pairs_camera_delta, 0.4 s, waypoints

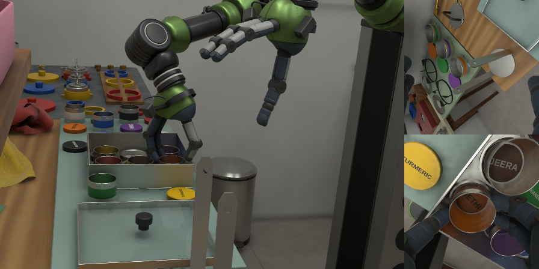R -61 49 1147, -6 95 30, -83 -22 51, 44, tips 0 -31 145, 12 30 147, -12 31 146. L 55 -70 806, -59 78 -21, 52 56 64, 126, tips 0 75 145, 12 -74 147, -12 -74 147. Base. Camera 457, 7 -95 -30

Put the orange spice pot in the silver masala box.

R: position x=-2 y=+0 z=+1 rotation rx=+0.0 ry=+0.0 rz=+0.1 grip=+2 thumb thumb_x=+0 thumb_y=-2 thumb_z=+0 index index_x=+0 index_y=+2 index_z=+0 middle middle_x=+0 middle_y=+2 middle_z=+0 | L: position x=+0 y=+0 z=+0 | base forward=+0 left=+0 turn_left=+0.0
